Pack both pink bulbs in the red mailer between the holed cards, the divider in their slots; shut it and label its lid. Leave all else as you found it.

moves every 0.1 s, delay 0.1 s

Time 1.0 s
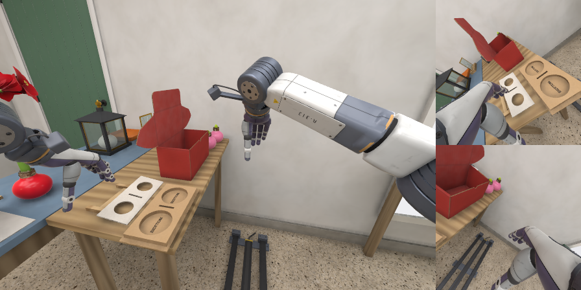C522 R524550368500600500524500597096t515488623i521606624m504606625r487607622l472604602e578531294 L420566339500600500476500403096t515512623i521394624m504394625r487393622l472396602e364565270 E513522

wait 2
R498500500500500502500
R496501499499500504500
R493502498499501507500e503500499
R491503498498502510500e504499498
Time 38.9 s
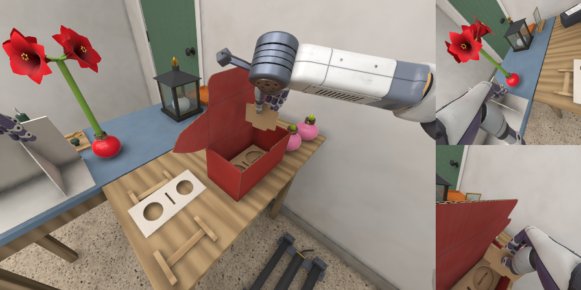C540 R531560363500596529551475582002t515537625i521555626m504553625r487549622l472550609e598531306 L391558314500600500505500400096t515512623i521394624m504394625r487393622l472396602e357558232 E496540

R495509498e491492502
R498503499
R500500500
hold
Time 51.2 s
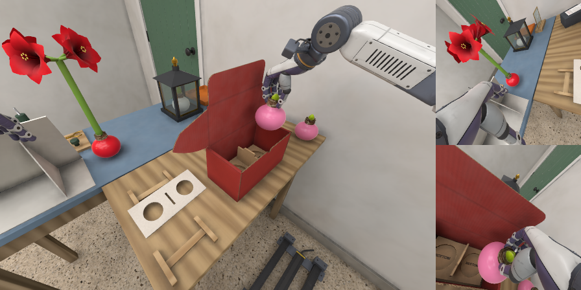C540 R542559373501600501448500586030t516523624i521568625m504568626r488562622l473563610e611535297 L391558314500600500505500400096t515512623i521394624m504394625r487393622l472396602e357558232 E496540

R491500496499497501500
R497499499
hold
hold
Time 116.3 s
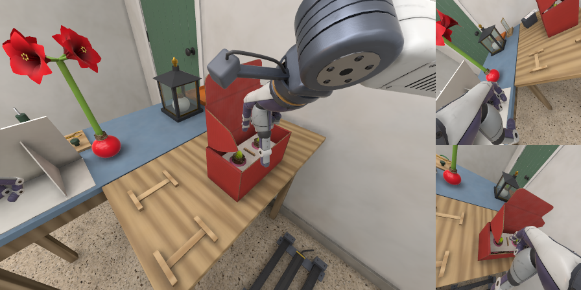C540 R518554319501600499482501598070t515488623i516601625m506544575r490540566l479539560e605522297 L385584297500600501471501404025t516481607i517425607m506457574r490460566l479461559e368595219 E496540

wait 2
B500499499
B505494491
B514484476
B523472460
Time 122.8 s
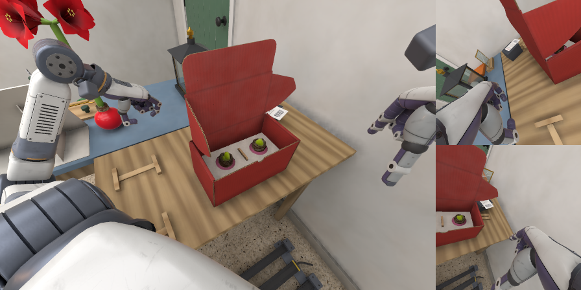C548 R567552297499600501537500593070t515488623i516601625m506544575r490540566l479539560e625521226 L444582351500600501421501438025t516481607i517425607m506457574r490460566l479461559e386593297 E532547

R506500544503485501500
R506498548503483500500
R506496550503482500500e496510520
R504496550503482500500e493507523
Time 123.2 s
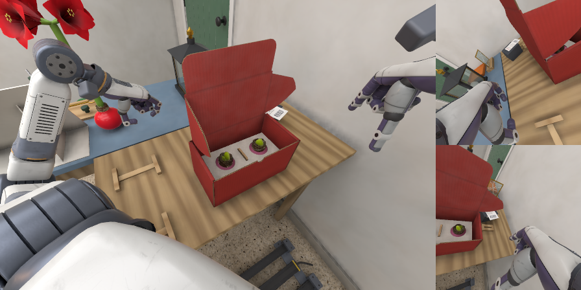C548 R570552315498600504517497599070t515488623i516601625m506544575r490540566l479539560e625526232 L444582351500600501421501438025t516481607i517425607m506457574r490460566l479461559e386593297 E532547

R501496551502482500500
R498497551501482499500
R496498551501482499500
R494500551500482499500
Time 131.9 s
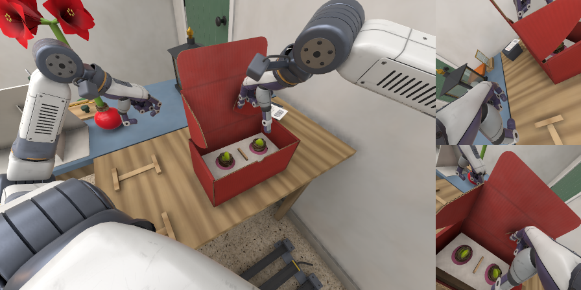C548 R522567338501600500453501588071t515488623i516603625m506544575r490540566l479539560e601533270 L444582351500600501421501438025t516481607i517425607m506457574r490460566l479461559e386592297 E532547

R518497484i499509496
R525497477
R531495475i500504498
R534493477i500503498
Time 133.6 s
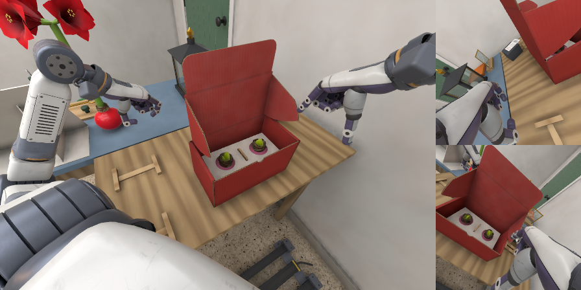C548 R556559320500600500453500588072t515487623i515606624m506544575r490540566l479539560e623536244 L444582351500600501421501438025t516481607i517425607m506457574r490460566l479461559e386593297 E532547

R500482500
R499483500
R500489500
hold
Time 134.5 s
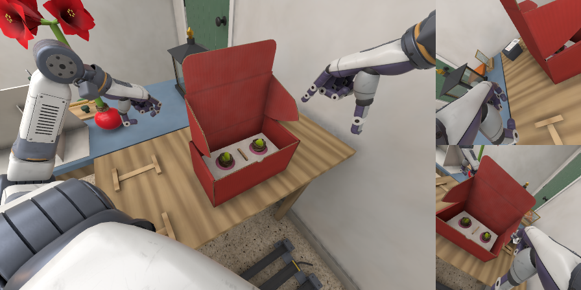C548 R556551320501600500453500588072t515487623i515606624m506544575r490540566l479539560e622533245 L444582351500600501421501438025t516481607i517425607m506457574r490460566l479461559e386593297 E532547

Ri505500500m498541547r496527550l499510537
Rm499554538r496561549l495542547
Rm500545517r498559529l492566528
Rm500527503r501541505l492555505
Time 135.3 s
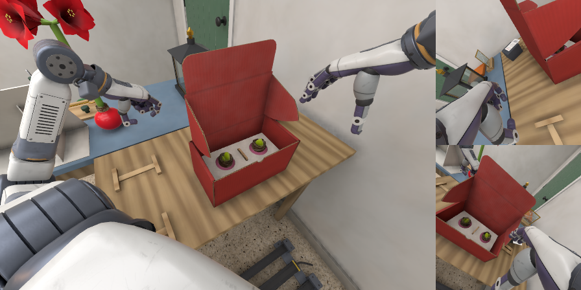C548 R556551320501600500453500588096t515487623i521605624m504606625r487607622l472603603e622533245 L444582351500600501421501438025t516481607i517425607m506457574r490460566l479461559e386593297 E532547

hold
R496495502501500500500t500509502i500494502m500495500r500495500l500497502
R491489506502500501500t500517502i500483502m500488500r500488500l501491505
R483480511503500502500i500484501m500488500
R476473515503500502500t500511500i500489500m500488500r500489500l501492504e484483516
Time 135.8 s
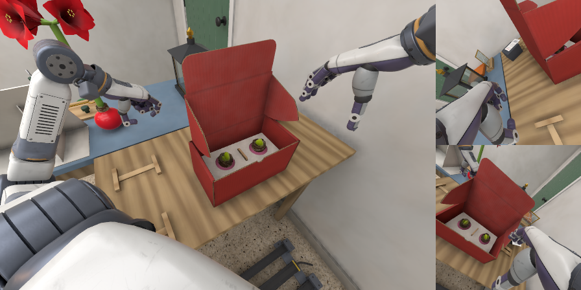C548 R554549321500600501453499588090t515495625i521598626m504601625r487601622l472601604e621532246 L444582351500600501421501438025t516481607i517425607m506457574r490460566l479461559e386593297 E532547

R470467518504500503500t500507499m500488500r500489500l500490503e478478520
R467466520505500503500t500503500i500496500m500495500r500496500l500496502e475478521
R465466521505500503500t500502500m500495500r500496500l500496501
R464468522505500503500t500506500i500497500m500499500r500497500l500498500
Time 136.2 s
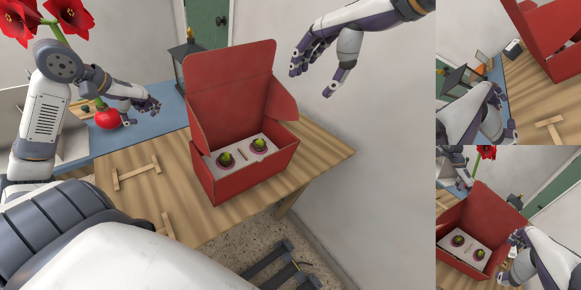C548 R543536329496600507453492588064t515508624i521587626m504587625r487588622l472589609e612524254 L444582351500600501421501438025t516481607i517425607m506457574r490460566l479461559e386592297 E532547

R462472523505500502500t500501500i500499500m500498500
R459477523505500502500t500506500i500496500m500498500l500499500
R456485523505500502500t500498500i500501500m500499500e465486520
R455493524504500502500i500501500e465489519
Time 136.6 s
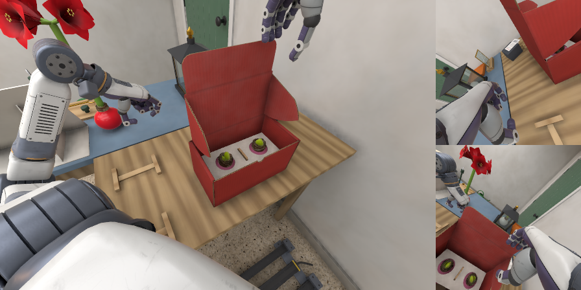C548 R527524338493599513453485587059t515511625i521584626m504585625r488585622l472587609e599516263 L444582351500600501421500438025t516481607i517425607m506457574r490460566l479461559e386592297 E532547

R456499524504500502500
R460504521503500502500
R470505516503500501500e476494509
R482503510e485489501
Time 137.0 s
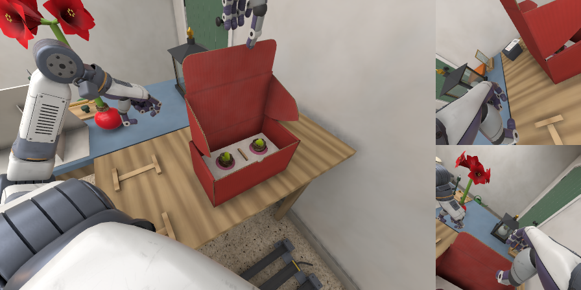C548 R509523348491598517453480586060t515509625i521585626m504585625r488585622l473587609e585514272 L444582351500600501421501438025t516481607i517425607m506457574r490460566l479461559e386593297 E532547

R492500504e493492498
hold
hold
hold
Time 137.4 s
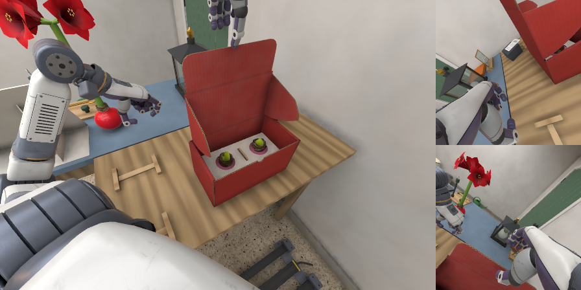C548 R504524351490598519453479586060t515509625i521585626m504585625r488585622l473587609e580511272 L444582351500600501421501438025t516481607i517425607m506457574r490460566l479461559e386592297 E532547

hold
R500500500
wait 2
R500508500e504498497
R500516500501500501500e508501497
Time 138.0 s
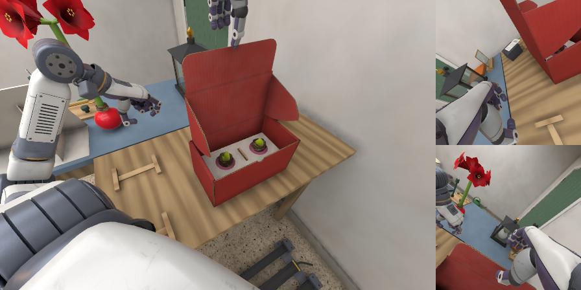C548 R504524351490598519453478586060t515509625i521585626m504585625r488585622l473587609e580511272 L444582351500600501421501438025t516481607i517425607m506457574r490460566l479461559e386592297 E532547

R501527500503500502500e515509498
R502536501504500503500e518516500
R502538502504500503500
R501535502505500503500
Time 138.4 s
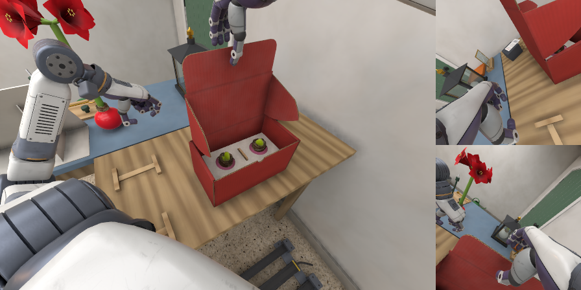C548 R504534352488597523454474585060t515509625i521585626m504585625r488585622l473587609e585514271 L444582351500600501421501438025t516481607i517425607m506457574r490460566l479461559e386593297 E532547

R499529502507500504500
R498524502508500504500
R499518502509500505500
R500511500510500506500
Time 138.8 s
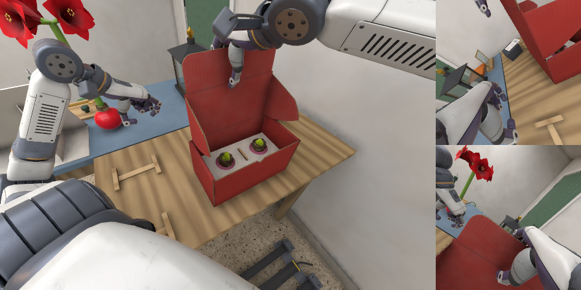C548 R504546353483593531456464582060t515509625i521585626m504585625r488585622l473587609e591520271 L444582351500600501421501438025t516481607i517425607m506457574r490460566l479461559e386592297 E532547

R501505499511500506500
R501505498511500506500
R501505499511500507500e514521498
R501505499512500507500e513528500
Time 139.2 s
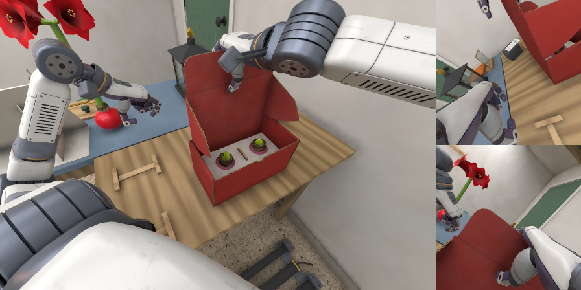C548 R504548353476586545459449576062t515508624i521585626m504585625r488585622l473587609e597526271 L444581351500600501421501438025t516481607i517425607m506457574r490460566l479461559e386593298 E532547

R501506499512500507500t500502500
R501506499512500507500
R502507499512500507500t500503500
R502509498512500507500
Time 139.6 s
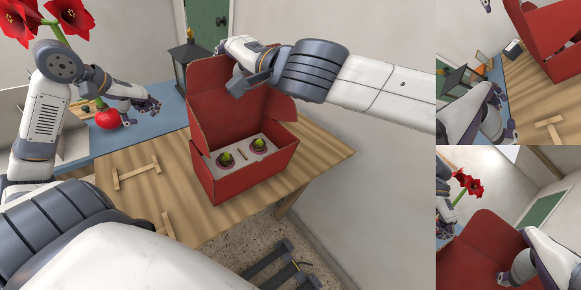C548 R504547352468575558464434566063t515507624i521585626m504585625r488585622l472587609e602537270 L444582351500600501421501438025t516481607i517425607m506457574r490460566l479461559e386593298 E532547

R502510498512501507500t501503500
R502511499513501507500t501503500
R501515500513500508500
R501519500513500508500t500499500
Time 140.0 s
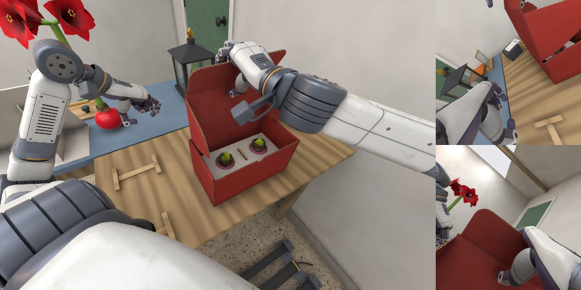C548 R505547350463562569470421554060t515510624i521585626m504585625r488585622l472587609e605553270 L444582351500600501421501438025t516481607i517425607m506457574r490460566l479461559e386593298 E532547

R500524502512501507500e492565492
R499526504511501507500e487563490
R497526506509500505500
R497522507507500504500
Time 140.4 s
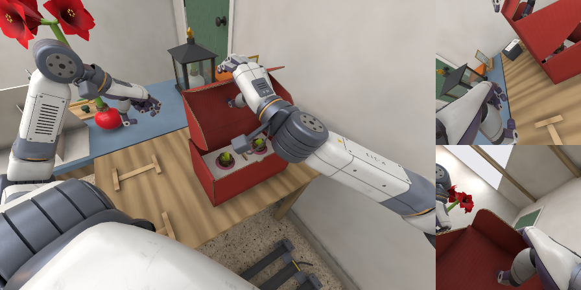C548 R505554350458546578478411540060t515509624i521585626m504585625r488585622l473587609e603577266 L444582351500600501421501438025t516481607i517425607m506457574r490460566l479461559e386593297 E532547

R498514506
R499507503501501501500
R502501500497501499500
R504496496493501497500i500497500m500497500r500497499
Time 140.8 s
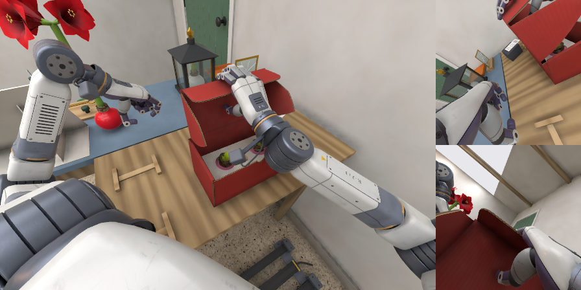C548 R504559351456539581481408534063t515509624i521587625m504587626r487587622l473587609e599588264 L444582351500600501421501438025t516481607i517425607m506457574r490460566l479461559e386593297 E532547

R507489490489500494500
R510483484485500492500i501497500
R512478480484500491500i500499500
R513476478483500490500r500501501
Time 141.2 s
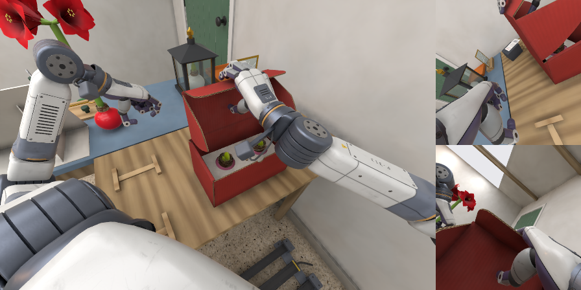C548 R507555346459553574475415547060t515509624i521584625m504584626r487585621l473587609e606570265 L444582351500600501421501438025t516481607i517425607m506457574r490460566l479461559e386593297 E532547

R514475476484500490500i500501500m500501500e515418483
R515474473485500491500
R515476471487500493500
R515478472489500494500
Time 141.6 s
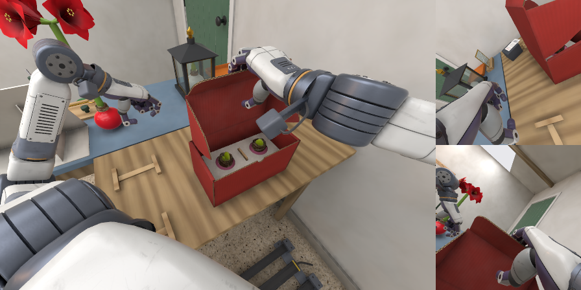C548 R513545336468573560465432564061t515509624i521584625m504585626r487586622l473587609e614538258 L444582351500600501421501438025t516481607i517425607m506457574r490460566l479461559e386592297 E532547

R512484477491500495500
R509490485493500497500
R504495492
hold
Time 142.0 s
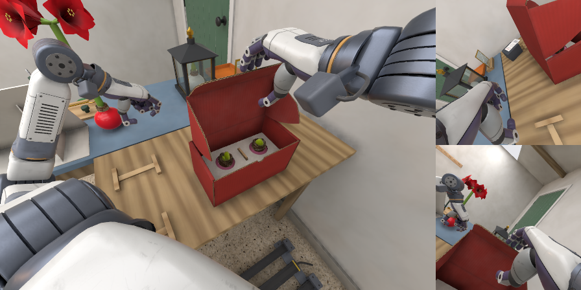C548 R518539326473582550461443572061t515509624i521585625m504585626r487586622l473587609e616524249 L444581351500600501421501438025t516481607i517425607m506457574r490460566l479461559e386592298 E532547

R500500500
hold
hold
R497494503498501499500
R493487507495503498500
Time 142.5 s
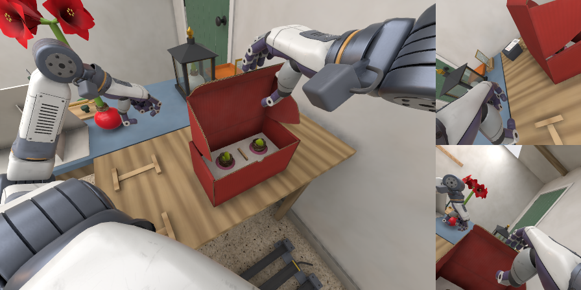C548 R519538325473583549461444573061t515509624i521585625m504585626r487586622l473587609e616523248 L444582351500600501421501438025t516481607i517425607m506457574r490460566l479461559e386592297 E532547

R486476514492505497500
R481470521488506495500
R479469527485505494500
R480475532483504493500e450471525
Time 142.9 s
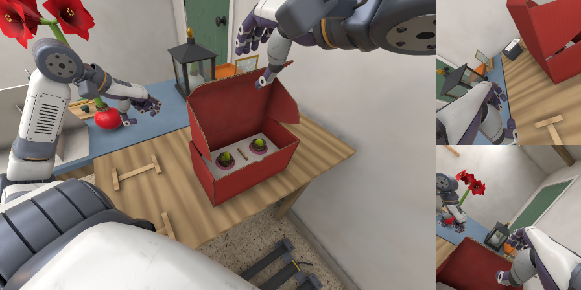C548 R514530330479589541463454581061t515509624i521585625m504585626r487586622l473587609e606513253 L444581351500600501421501438025t516481607i517425607m506457574r490460566l479461559e386592297 E532547

R485488535483501492500
R490499535484498492500
R496509531485496492500
R500514525488494492500e468504520
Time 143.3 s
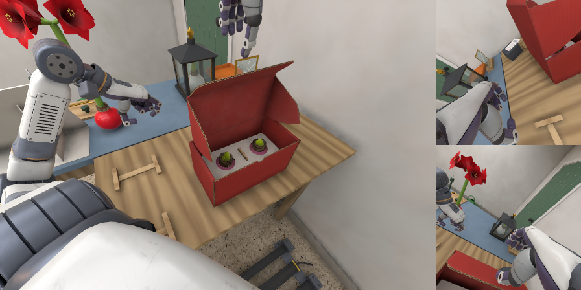C548 R508525343490598518461480590061t515509624i521585625m504585626r487586622l473587609e587506265 L445582351500600501421501438025t516481607i517425607m506457574r490460566l479461559e386592297 E532547

R502513516492494494500e478501511
R502508509495496496500e486499505
hold
R501501501
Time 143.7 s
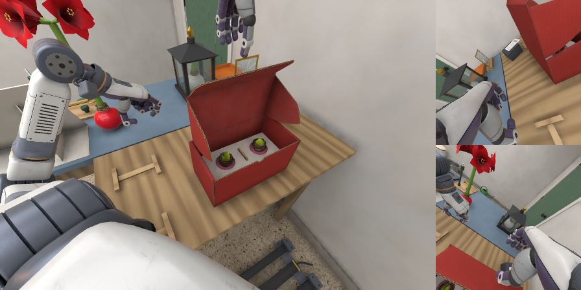C548 R509529350498600503453496588061t515509624i521585625m504585626r487586622l473587609e577507271 L444582351500600501421501438025t516481607i517425607m506457574r490460566l479461559e386592297 E532547

hold
hold
hold
R503505497e505496496
R506511492e512497493
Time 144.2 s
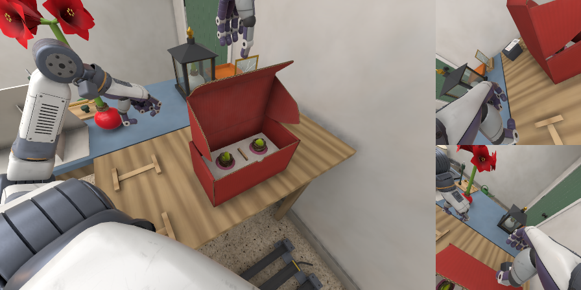C548 R509530350499600503453497588061t515509624i521585625m504585626r487586622l473587609e576507271 L444582351500600501421501438025t516481607i517425607m506457574r490460566l479461559e386592297 E532547

R510516486e521499490
R511519481501500500500e526502489
R513519479502500500500e528503486
R513517477502500501500e528504485
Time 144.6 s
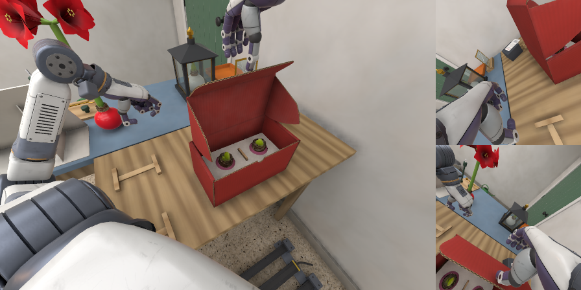C548 R512536345499600504453496588061t515509624i521585625m504585626r487586622l473587609e584506267 L444582351500600501421501438025t516481607i517425607m506457574r490460566l479461559e386593297 E532547

R512517477502500502500e528504484
R512518478503500502500t500499500e527504484
R510522481503500502500e524506485
R508526485504500502500t500498500
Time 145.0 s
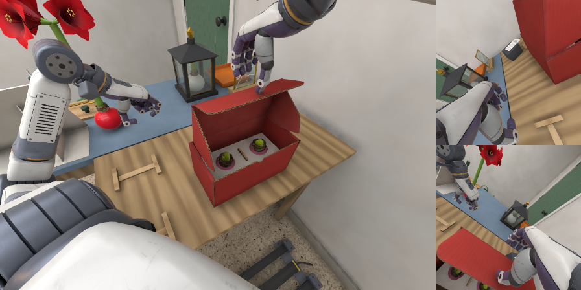C548 R517543336497600508453491588060t515510624i521585625m504585626r487586622l473587609e595508260 L444582351500600501421501438025t516481607i517425607m506457574r490460566l479461559e386593297 E532547

R506529489505500503500
R506531491506500504500t501497500
R505532492507500504500
R505531493507500504500
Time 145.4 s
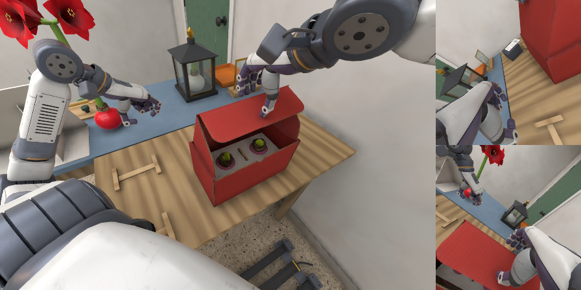C548 R520554331493599515454483587062t515508624i521585625m504585626r487586622l473587609e604512256 L444582351500600501421501438025t516481607i517425607m506457574r490460566l479461559e386593297 E532547

R503527495506500503500e512513496
R502521497504500503500t500502501e509511497
R500513499503499502500e505507499
Rt501504501
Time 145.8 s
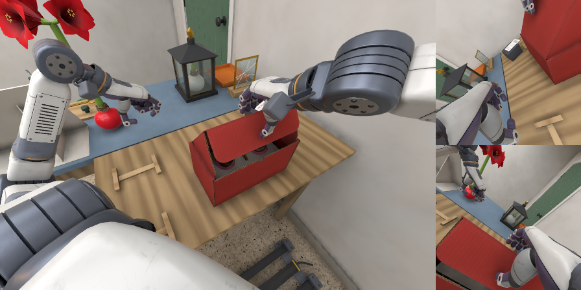C548 R521564328488597523455474585065t515505624i521585625m504585626r487586622l473587609e609517254 L444582351500600501421501438025t516481607i517425607m506457574r490460566l479461559e386593298 E532547

R500502502
Rt501505500
R500501502500501500500t501506500
hold
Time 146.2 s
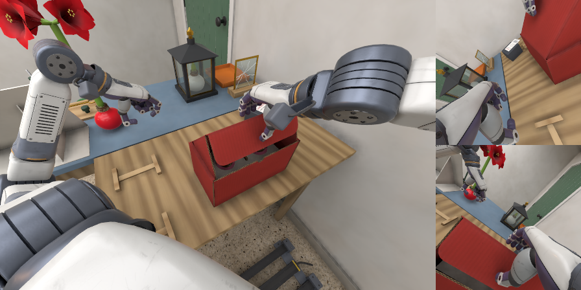C548 R521565328487596524454473585064t514506625i521585625m504585626r487586622l473587609e610518253 L444582351500600501421501438025t516481607i517425607m506457574r490460566l479461559e386593297 E532547

Rt502505500
Rt502505500
R500505502501500500500
R500511502503500501500
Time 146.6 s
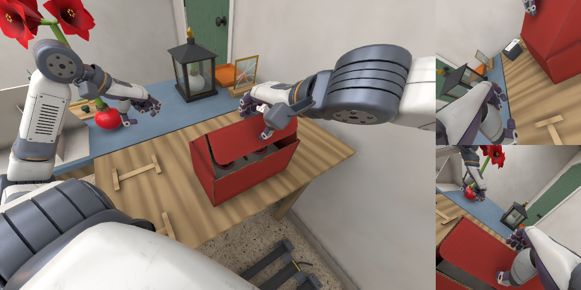C548 R521565328488596524455473585062t514508624i521585625m504585626r487586622l473587609e610518253 L444582351500600501421501438025t516481607i517425607m506457574r490460566l479461559e386593297 E532547

R500517501504500502500t502504500
R501521500504500502500
R502521500504500502500
R502519498504500502500
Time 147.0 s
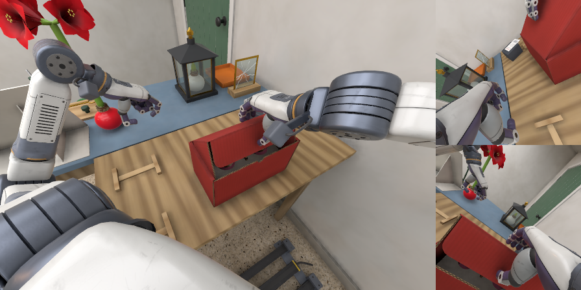C548 R521571328486595528455469584060t515510624i521585625m504585626r487586622l473587609e612523254 L444582351500600501421501438025t516481607i517425607m506457574r490460566l479461559e386593297 E532547

R502515498503500502500t501502501
R502513498500500501500
R502510497498500499500m500499500
R504507494t500504500m500499500r500496500l500496500
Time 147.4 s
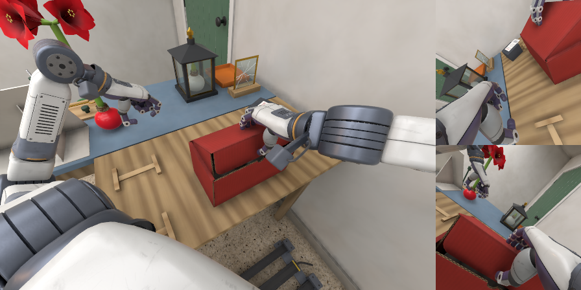C548 R522576326483594531456465582065t516507625i521586625m504587625r487586622l473587609e615530254 L444582351500600501421501438025t516481607i517425607m506457574r490460566l479461559e386593298 E532547

R506505490496501497500t500509500i500495500m500497500r500495500l500495500
R508503487493501496500e499483492
R508504487490500494500r500499500
R508508487487500493500t499496499i500499500r500504500l500505500
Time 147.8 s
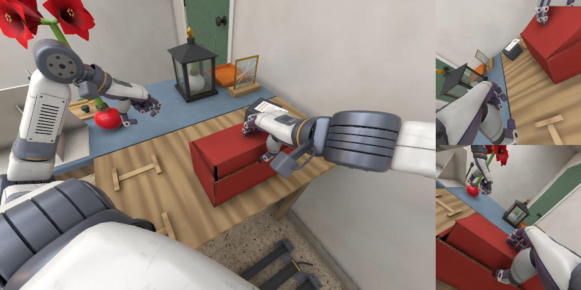C548 R525578321487596526455470584059t516513625i521585625m504587625r487582622l473583609e616527251 L444582351500600500421501438025t516481607i517425607m506457574r490460566l479461559e386593297 E532547

R507512489489500494500
R504513494494500497500i500501500m500497500
R502510497t500498500m500496500
hold
